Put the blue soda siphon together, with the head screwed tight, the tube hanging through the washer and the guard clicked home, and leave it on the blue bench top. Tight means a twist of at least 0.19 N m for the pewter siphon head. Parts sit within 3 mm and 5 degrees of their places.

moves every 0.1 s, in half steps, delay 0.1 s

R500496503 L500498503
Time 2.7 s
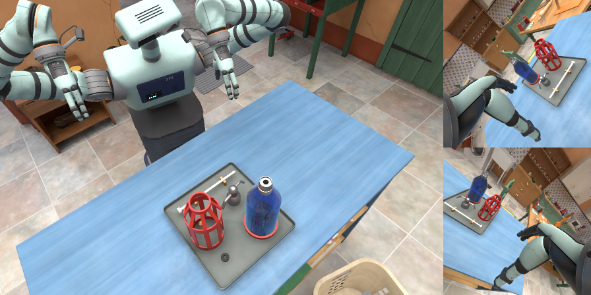C551 R404614380500600500543500410081t513490603i518589604m503590605e333612404 L495628409500600500457500590081t513510603i518411604m503410605e538610476

R498488506 L499488504e496488505
R495472509498500499500e499478504 L497470508498500499500e490462520
R496454512e498462506 L494452511e486442527
R497446510e501452506 L495446509e486438525
R500448503e502450507 L499448504e487442517
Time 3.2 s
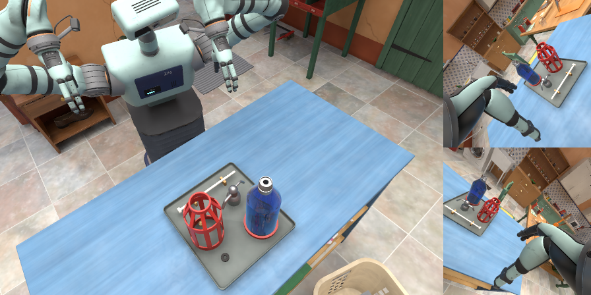C551 R404605382501600499543499410081t513490603i518589604m503590605e332604405 L494618411500600499457501590081t513510603i518411604m503410605e535599482

R502458497e502456504 L504458498e490450513
R503470492e498462503 L505472494e494456511
R505488491e497476500 L505488494e498470506
R502498497502500501500 L502500497502500501500
R500500500
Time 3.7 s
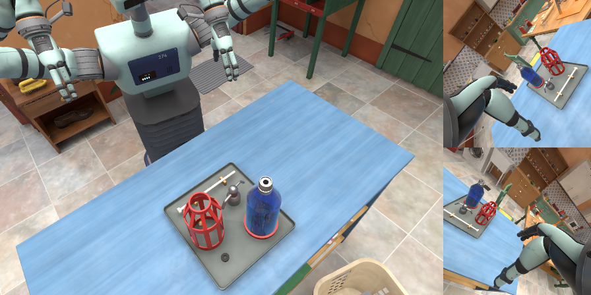C551 R404599381500600500543500410081t513490603i518589604m503590605e332595406 L495613409500600501457500590081t513510603i518411604m503410605e533588485

hold
hold
hold
B502505506
B506517521
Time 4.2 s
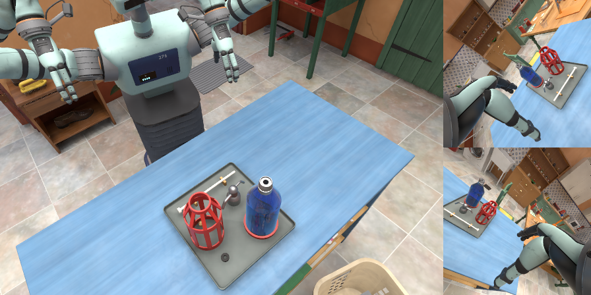C551 R404599380500600501543500410081t513490603i518589604m503590605e332595406 L495613409500600501457499590081t513510603i518411604m503410605e533589484

B510532538
B512542550
B513546555
B513544552
R486494505499500499500 L486490505499500499500 B511533540
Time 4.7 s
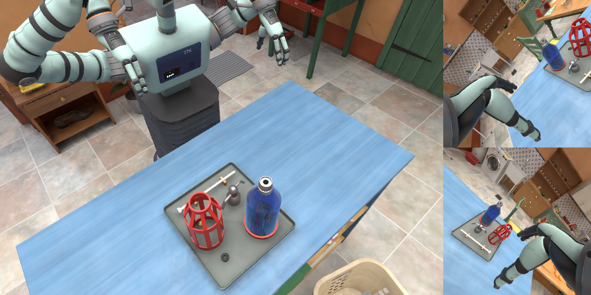C551 R453599386499600500559501419081t513490603i518589604m503590605e375595397 L537614431499600500441499581081t513510603i518411604m503410605e558589512

B506518522
hold
hold
hold
hold
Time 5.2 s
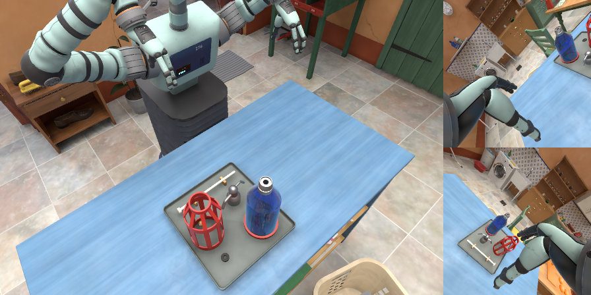C551 R458599387501600500562500421081t513490603i518589604m503590605e383595397 L540612435500600500438500579081t513510603i518411604m503410605e562589518

hold
hold
L497496503
hold
hold
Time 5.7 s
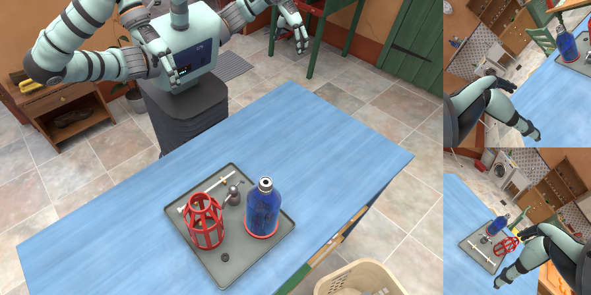C551 R460599388500600500562500421081t513490603i518589604m503590605e383595397 L542613436500600500438500578081t513510603i518411604m503410605e562589518

hold
E490504
E466514
E437526
E419533
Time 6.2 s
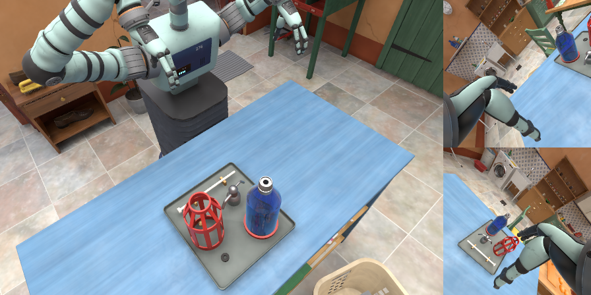C551 R460599387500600500562500421081t513490603i518589604m503590605e383595396 L542613436500600500438500578081t513510603i518411604m503410605e562589518

E423532
E447522
hold
hold
hold
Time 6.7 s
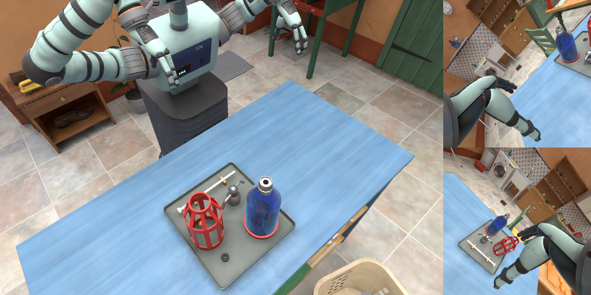C551 R460599387500600500562500421081t513490603i518589604m503590605e383595397 L541613436500600500438500578081t513510603i518411604m503410605e562589518

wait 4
Rt500498499i500503498m500501499
Rt500491496i500510495m500507497
Rt499485492i500517490m500514492
Rt498484489i500517488m500517489
Rt500487489i500512490m500512491
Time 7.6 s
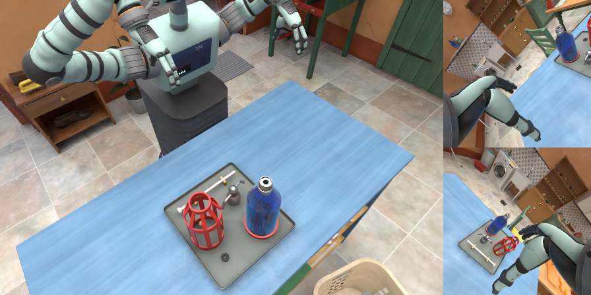C551 R460599387500600500562500421081t512479598i518601598m503599600e383595397 L541613436500600500438500578081t513510603i518411604m503410605e562589518

Rm500509493
hold
hold
hold
R500498504501500498500
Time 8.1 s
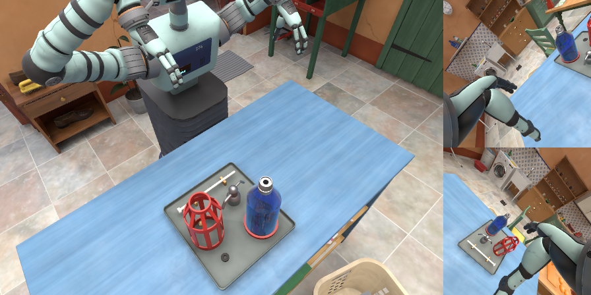C551 R460599387500600500562500421081t512469589i518610590m503611591e383595397 L541613436500600500438500578081t513510603i518411604m503410605e562589518

R502500505506502497500
R503504506513502493500
R506510510519504490500
R507512513526506484500e489512499
R510510516535510480500e487512500
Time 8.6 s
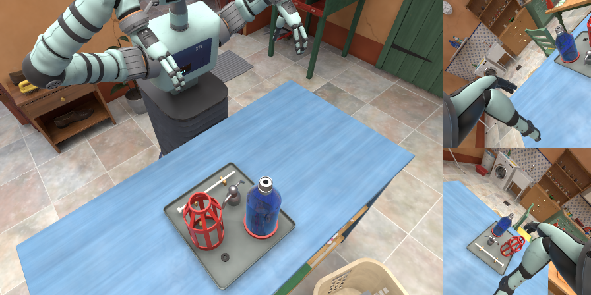C551 R461601390508599515559507420081t512469589i518610590m503611591e382598396 L542613436500600500438500579081t513510603i518411604m503410605e562589518

R510508523543512477500e486518497
R513506527550516474500e481520497
R514500530560520471500e479524498
R516490531572524470500e477524501
R514478530582528468500
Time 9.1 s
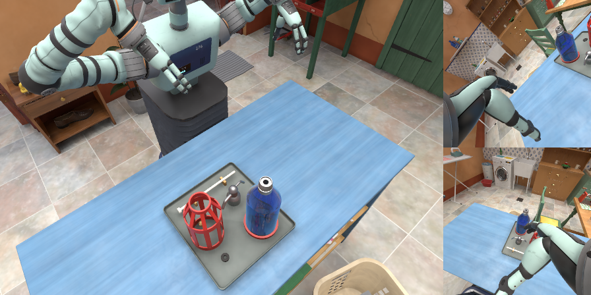C551 R466602398536572559551537422081t512469589i518610590m503611591e376603396 L541613436500600500438500579081t513510603i518411604m503410605e562589518

R512462524591534468500
R508446515603538470500
R503432504614540471500
R495424484624540474500
R488418462634538477500
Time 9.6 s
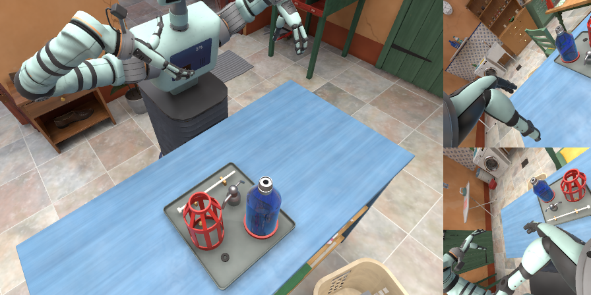C551 R469584400571485569545585472081t512469589i518610590m503611591e367609399 L541612436500600500438500579081t513510603i518411604m503410605e562589518

R479418440642536479500
R468426418648534480500
R459438402652530480500
R450456388656524477500
R442478382657518471500e474496534
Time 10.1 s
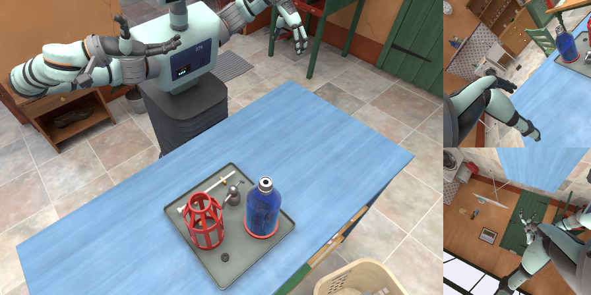C551 R460565372572436473563543565081t512469589i518610590m503611591e358612406 L541613436500600500438500578081t513510603i518411604m503410605e562589518

R437498384657514467500e476488537
R435518394652512464500
R435534408646512458500
R436546419639512453500
R440556437632512449500
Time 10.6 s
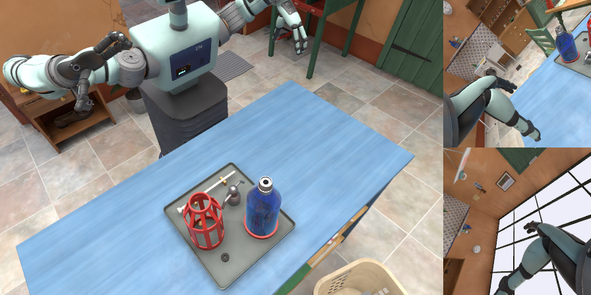C551 R442574341555508417561429534081t512469589i518610590m503611591e352609416 L541613436500600500438500578081t513510603i518411604m503410605e562589518

R445560454623514449500e495478531
R451558468613516451500e499474529
R460556481605518451500e501478523
R465550493594518454500e503480520
R472546501583518457500
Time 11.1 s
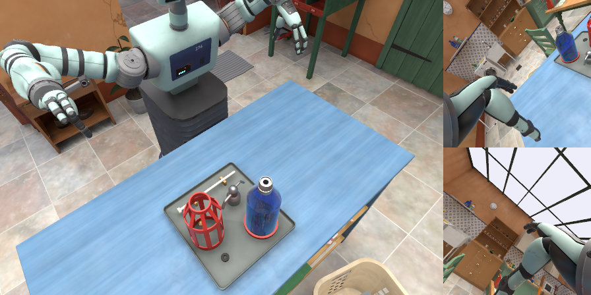C551 R431593334563558449520424438081t512469589i518610590m503611591e352603424 L541613436500600500438500578081t513510603i518411604m503410605e562589518

R478540507573518464500
R484534510561518469500
R487526511550516474500
R492520511540512480500
R494514511530510486500
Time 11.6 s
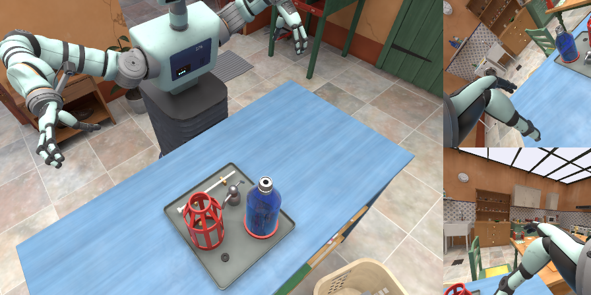C551 R427603336575561473491468406081t512469589i518610590m503611591e352599428 L541613436500600500438500578081t513510603i518411604m503410605e562589518

R495506509520506492500
R499502506509504496500
hold
hold
hold
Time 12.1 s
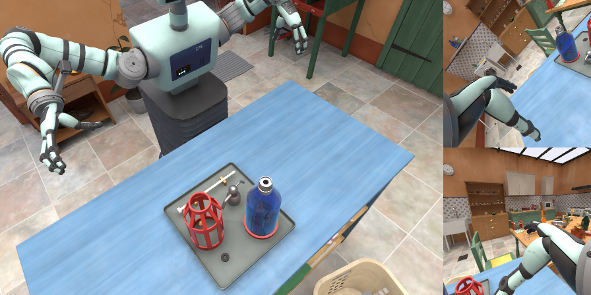C551 R427604337576560476487478403081t512469589i518610590m503611591e353598429 L541613436500600500438500578081t513510603i518411604m503410605e562589518

hold
hold
R499492506
hold
hold
R500496504
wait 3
Re492518485
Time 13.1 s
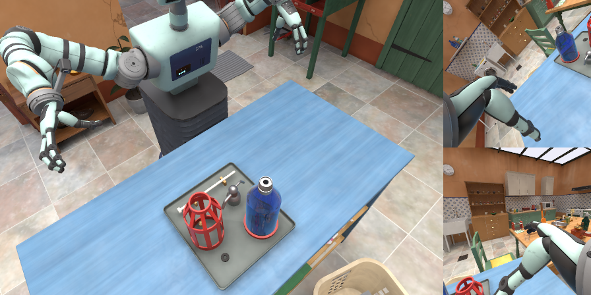C551 R426604337576560476487477403081t512469589i518610590m503611591e353597429 L541613436500600500438500578081t513510603i518411604m503410605e562589518

Re487532477
Re490530477
R509502505t500504504i500495504m500494504e494520481
R531514514502506496500e504500488
R554528521503510495500i500495504m500494504e514488491
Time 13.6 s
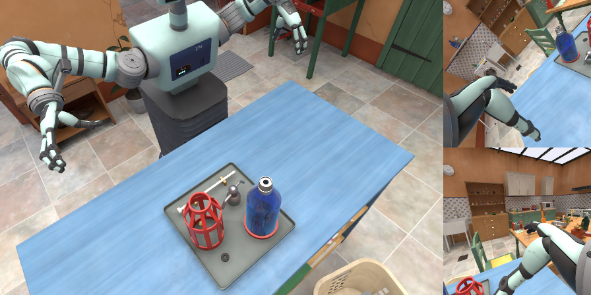C551 R428605337576559475486478404081t512470591i518608592m503608593e351603426 L541612435500600500438500579081t513510603i518411604m503410605e562589518

R571536528501514494500t500503502i500496503e519488481
R581542531502516492500t500502502e519504458
R581544531503516490500t500502502m500499501
R580544528503516490500t500502501i500497502m500498501
R580544528503516490500t500499499i500501500m500500501
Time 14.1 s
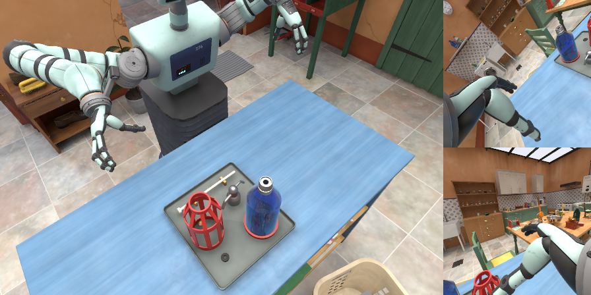C551 R449617345576555466471482406081t512475595i518603595m503604596e357606412 L541613436500600500438500578081t513510603i518411604m503410605e562589518

R578544527502518488500t500503501i500498501m500499500
R577544525502518488500t500510505i500493503m500496501
R582542525502516492500t500500501i500501500m500501500e616624394
R579538521501514494500m500502500e646664414
R573538515502514492500e667690447
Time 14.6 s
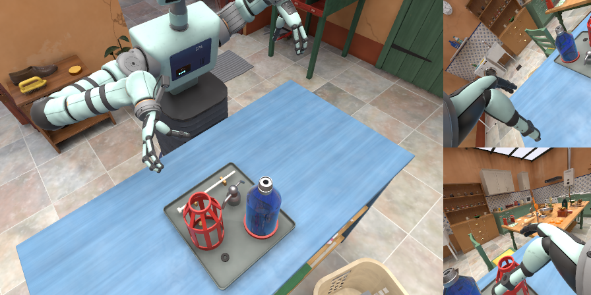C551 R470629351575549455455487412081t512479597i518601597m503602597e384642383 L541613435500600500438500578081t513510603i518411604m503410605e562589518

R571544507503518490500e670670489
R580550503502520492500i500500499e658630517
R584550503502520492500e634590533
R584552503502518492500e610564539
R579558496500518491500e582546538
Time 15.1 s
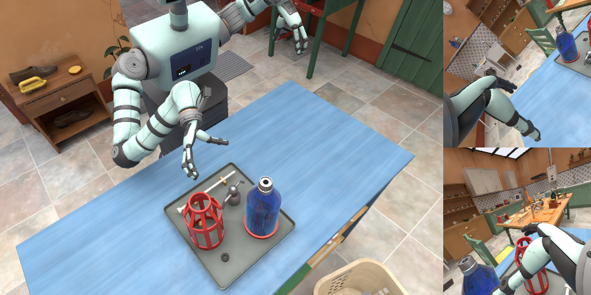C551 R491642352570544444440495420081t512475595i518603595m503604597e423675388 L542613436500600500438500578081t513510603i518411604m503410605e562589518

R568564486500516491500e558536535
R549560483501510494500e535528527
R531550484499506497500e518518518
R514528489e507510508
R502508496500500500500e502500501
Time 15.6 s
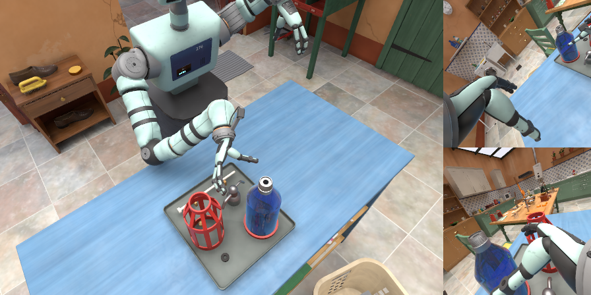C551 R506657348566541437431499428081t512475595i518603595m503604597e432682395 L542613436500600500438500578081t513510603i518411604m503410605e562589518

hold
R499496502
hold
hold
hold
hold
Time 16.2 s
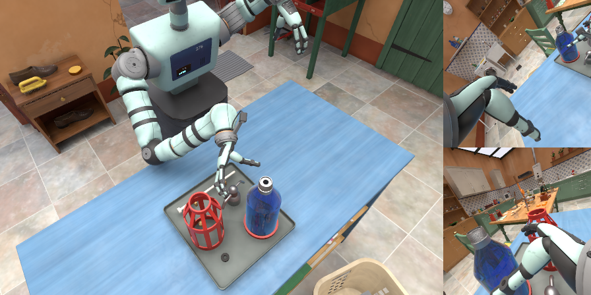C551 R506658348566541437431500427081t512475595i518603595m503604597e432682395 L542613436500600500438500578081t513510603i518411604m503410605e562589518

R497496501
R496496500
hold
hold
R512508490t500502501i500499501m500497502e510500503
R524520479501502498500t500505503i500496503m500494504e517502507
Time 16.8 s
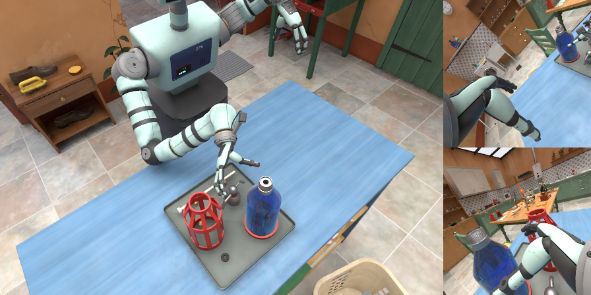C551 R506658347566541437431500427081t512475595i518603595m503604597e433682395 L542613436500600500438500578081t513510603i518411604m503410605e562589518

R532526474e523504512
R534528470t500504502i500495503m500494503e526504516
R528526476i500495503m500494503e524504515
R520518483i500496503m500495503e520504513
R509508491t500503502i500496503m500495503e512502506
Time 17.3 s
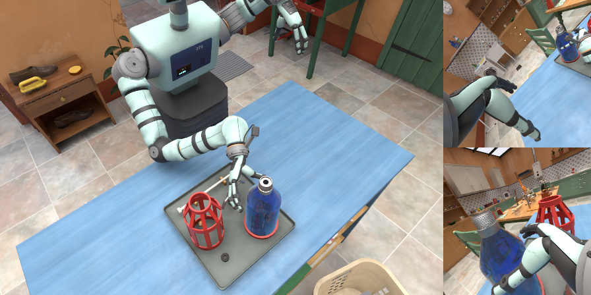C551 R515666340566541437431500428081t512481598i518596600m503595602e439683399 L542613436500600500438500578081t513510603i518411604m503410605e562589518

Ri500496503m500495503
Rt500503502i500494504m500495502
Rt500504502i500493503m500495501
Rt500507503i500494502m500495500
Rm500496500
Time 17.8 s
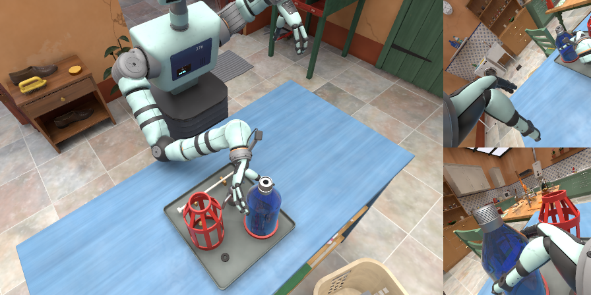C551 R516667339566541437431500428081t512485601i518589604m503587606e440684399 L542613436500600500438500578081t513510603i518411604m503410605e562589518

Ri500502500m500496500
Rt500508502i500493502m500498500
Rt501524504i499480504m500492501
R500498500t502540502i499469503m500486500
Rt502546501i499468502m500486500
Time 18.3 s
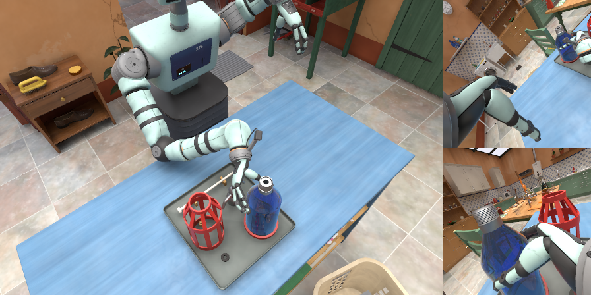C551 R515666339566541437431500428081t512487602i517586605m504583606e439684399 L541613436500600500438500578081t513510603i518411604m503410605e562589518

Rt502547500i499470501
R501494503m500490500 L502500501499500502500
R500480500m500489500e512498504 L507506499493500510500
R498462499e522496509 L514512498486500518500
R498448504498500499500m501486499e526492511 L520518501483502525500
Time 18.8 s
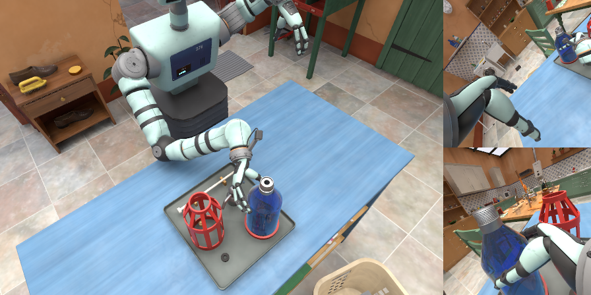C551 R516665338566542437431501428081t509490603i516584605m503584606e442684400 L543614435495600496438500578081t513510603i518411604m503410605e564592520

R498444512498498499500t509544500i501470501e528492512 L521520504481502528500
R503446529498490499500e524498515 L523522503478502529500
R509456539498484499500t512544500m501484500e517506515 L522524500477502531500
R518474548498478499500e504512513 L523526499479502532500
R524490558498470499500e493516510 L524526497479502532500
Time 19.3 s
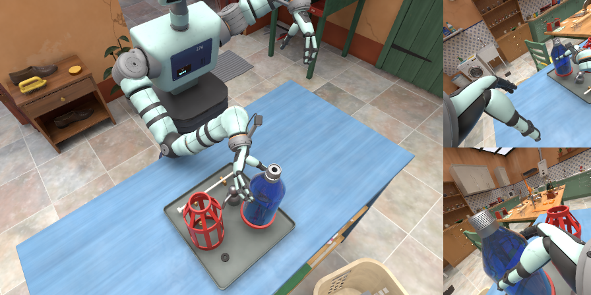C551 R518654344571541443438500422081t508490603i517584605m503584605e447685405 L549621434468592478440498580081t513510603i518411604m503410605e571604532

R524492562498468499500t511544500m500485500e487516507 L522526498477502531500
R523492564501468498500e488514505 L519526499478500529500
R520492565501466498500e487512504 L513526498478500529500
R517492567500466500500e485512503 L505530498479502532500
R511502566500466500500 L497534496479502532500
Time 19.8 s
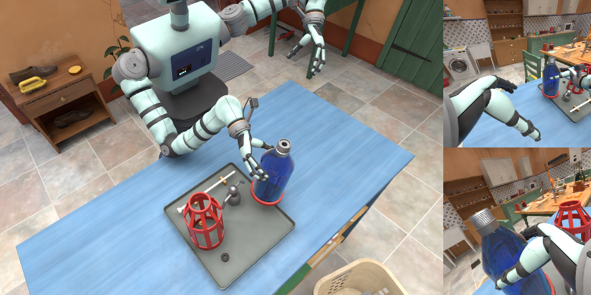C551 R526653361585540466463500407081t512489603i516584606m502583606e444688406 L554629432443572461442498581081t513510603i518411604m503410605e573613542

R493490501500498500500 L489482499506500488500
L490464502516498474500
R491488500499500497500
hold
hold
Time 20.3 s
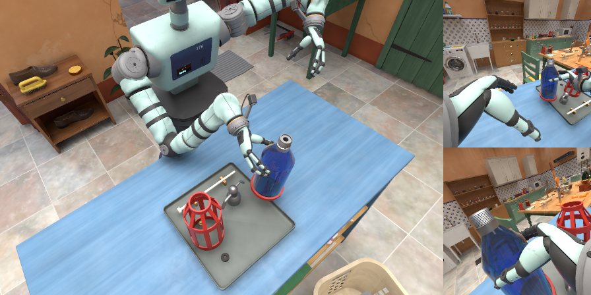C551 R525653361585541466463499407081t512490603i516584605m502584606e444688406 L554628432444573461441498581081t513510603i518411604m503410605e573613540

Re496494491
Re490488481
Re487484477
R494488503e488484480 L494494503
hold
